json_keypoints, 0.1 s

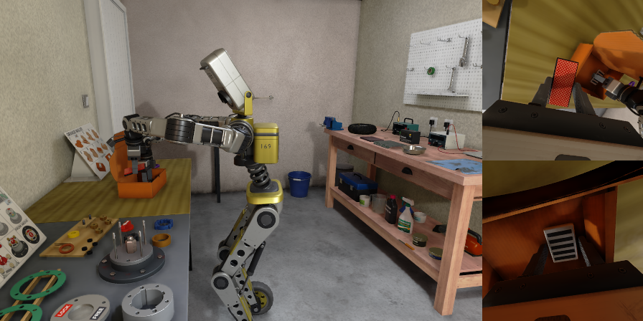R 527 -65 20, -1 0 -100, 0 -100 0, 60. L 478 202 172, 17 -33 -93, 29 -88 37, 41. Base. Camera -21 1435 514, 5 -97 -24, -100 -4 -1
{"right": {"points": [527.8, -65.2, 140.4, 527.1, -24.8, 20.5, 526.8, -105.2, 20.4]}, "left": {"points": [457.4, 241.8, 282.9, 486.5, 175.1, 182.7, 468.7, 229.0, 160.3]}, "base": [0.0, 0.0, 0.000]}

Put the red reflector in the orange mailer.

{"right": {"points": [523.4, -67.0, 199.3, 523.1, -26.4, 79.4, 522.8, -106.9, 79.2]}, "left": {"points": [459.6, 179.9, 273.1, 489.7, 133.0, 164.5, 481.9, 174.8, 153.2]}, "base": [0.1, 0.0, 0.000]}
